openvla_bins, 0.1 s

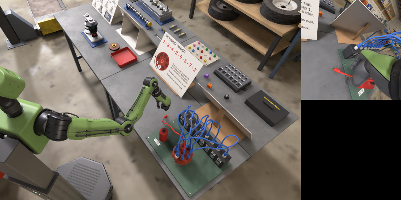R 76 51 1387, -15 65 74, 96 28 -5, 16, tips 15 25 124, 15 69 125, 6 43 74, -10 40 66. Base. Camera 2113, 0 -58 -81

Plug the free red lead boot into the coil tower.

135 136 137 134 141 146 44 128 128 128 128 128 128 128 128 128 128 128 128 128 128 128
